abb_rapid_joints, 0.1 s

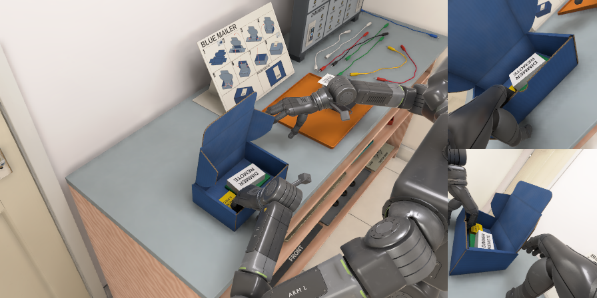R joints 46 54 -45 119 68 -37 0, 487 -110 118, 32 39 -86, 55 67 51, 85, tips 15 -3 125, 20 97 125, 4 96 125, -13 97 121, -27 95 107. L joints 48 47 -60 133 30 -84 58, 403 133 17, 2 0 -100, -97 22 -2, 27, tips 15 -25 124, 21 -67 125, 4 -68 125, -13 -69 122, -27 -71 109. Torso joints 250. Base. Camera 28 738 952, 45 -56 -69, -78 -63 0
T_ROB_R: MoveAbsJ [46.3,54.4,-45.1,118.5,68.0,-36.6,0.2], vmax, fine, tool0;
T_ROB_R: g_MoveTo 85.2;
T_ROB_R: Set_thumb [14.9,-3.4,124.6];
T_ROB_R: Set_index [19.8,97.2,125.4];
T_ROB_R: Set_middle [3.7,96.5,125.0];
T_ROB_R: Set_ring [-12.5,97.3,121.5];
T_ROB_R: Set_little [-27.3,94.8,107.0];
T_ROB_L: MoveAbsJ [48.3,47.2,-60.3,132.5,30.4,-84.4,58.3], vmax, fine, tool0;
T_ROB_L: g_MoveTo 27.0;
T_ROB_L: Set_thumb [14.6,-25.1,124.2];
T_ROB_L: Set_index [20.8,-66.6,124.8];
T_ROB_L: Set_middle [3.9,-67.6,124.8];
T_ROB_L: Set_ring [-12.7,-68.9,121.8];
T_ROB_L: Set_little [-27.3,-71.1,108.8];
Set_torso [250.3];
Set_base [0.0,0.0,0.0];

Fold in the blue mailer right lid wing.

T_ROB_R: MoveAbsJ [45.8,48.7,-44.3,126.1,45.2,-49.8,23.9], vmax, fine, tool0;
T_ROB_R: g_MoveTo 85.0;
T_ROB_R: Set_thumb [15.1,-3.8,124.5];
T_ROB_R: Set_index [21.1,97.0,125.5];
T_ROB_R: Set_middle [3.7,96.6,125.0];
T_ROB_R: Set_ring [-12.8,96.8,121.3];
T_ROB_R: Set_little [-27.6,97.4,105.8];
T_ROB_L: MoveAbsJ [48.1,47.1,-60.6,131.9,30.6,-84.3,58.0], vmax, fine, tool0;
T_ROB_L: g_MoveTo 30.7;
T_ROB_L: Set_thumb [14.5,-24.8,124.1];
T_ROB_L: Set_index [20.9,-71.4,126.6];
T_ROB_L: Set_middle [3.9,-70.1,125.8];
T_ROB_L: Set_little [-27.2,-71.0,108.8];
